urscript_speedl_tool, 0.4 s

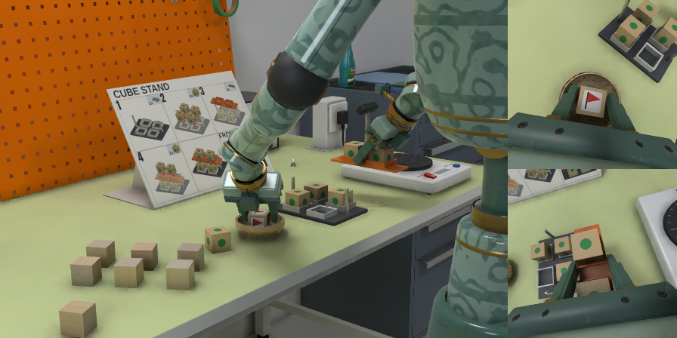R 248 410 1681, -48 76 43, 67 1 74, 49. L 5 485 1493, 14 79 60, 97 -1 -22, 50. Base. Camera 523, 0 25 97, 100 2 0

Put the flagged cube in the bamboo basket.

speedl(in_tool([0.000, 0.000, 0.000, 0.00, 0.00, 0.00]), a=5) # right
rq_move(159) # right
speedl(in_tool([0.009, 0.001, -0.018, 0.00, 0.00, 0.00]), a=5) # left
rq_move(139) # left
set_base([0.000, 0.000, 0.000])
